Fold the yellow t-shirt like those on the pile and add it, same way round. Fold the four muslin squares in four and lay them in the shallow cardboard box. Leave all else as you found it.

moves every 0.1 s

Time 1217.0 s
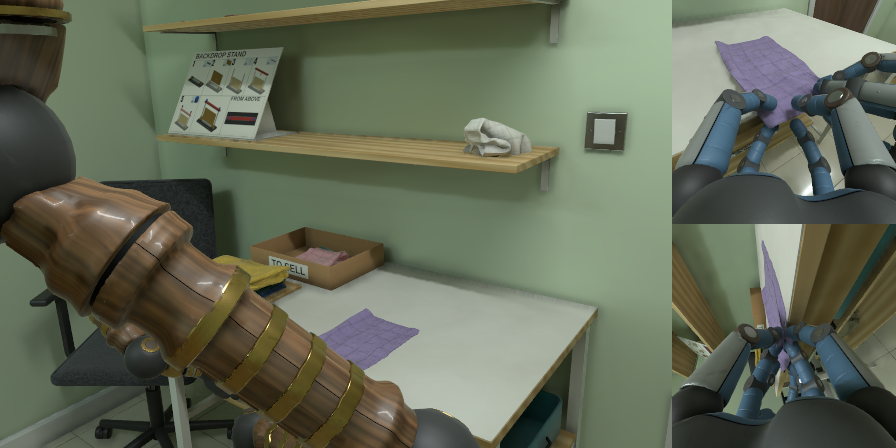C515 R487648503531524592428569506002t500489678i513502678m500511678r490499678e516585359 L469648515590531531544433441033t500527677i526500676m500475677r475500677e332566534

L499496500t500498500i498500499m500503499r503500499
Lt500496498i494500497m500506497r506500497
L499499500t500493497i490500496m500510496r510500495
Lt500503502i504500503m500495503r495500503
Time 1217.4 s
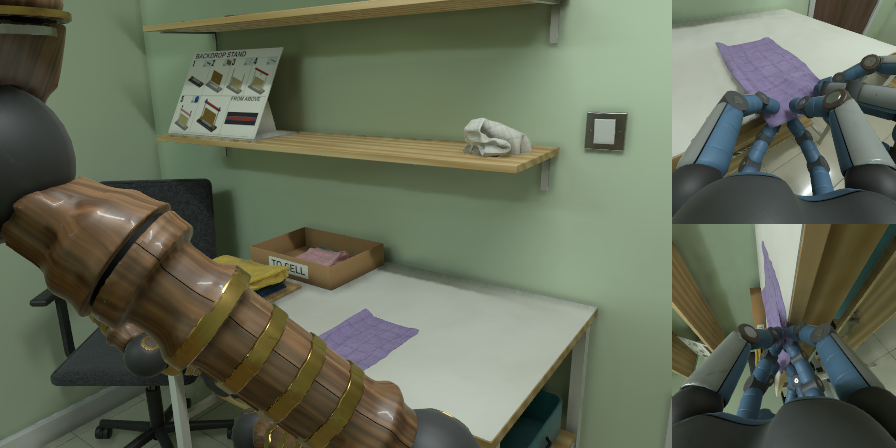C515 R487648503531524592428569506002t500489678i513502678m500511678r490499678e516585359 L469648515590531531544433441023t500523675i520500674m500481675r481500674e331565534

Lt500504502i505500503m500495503r496500503
Lt500505503i507500504m500492504r491500504
hold
hold
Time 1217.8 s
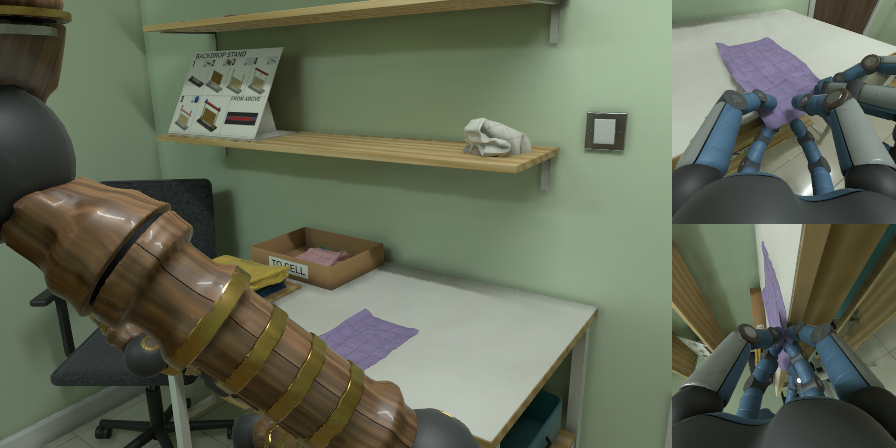C515 R487648503531524592428569506002t500489678i513502678m500511678r490499678e516585359 L469648515590531531544433441037t500529679i528500679m500472679r472500679e331565534

hold
L499501500t500497500i498500500m500502500r502500500
L499503501t500496498i494500497m500506497r506500497
L500504503t500498500i498500500m500503500r502500500
L501502503t500496500i496500500m500504500r504500500
